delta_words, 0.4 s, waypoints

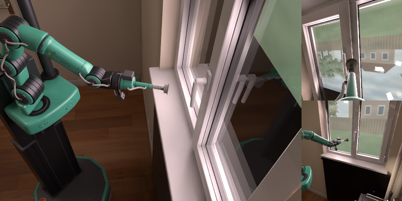R 72 680 662, 98 1 -21, 21 1 98, 40. Camera 2180, 1 75 67, 100 -1 0

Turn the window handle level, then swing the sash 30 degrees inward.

R right 66 down 2 near 14 ccw 5
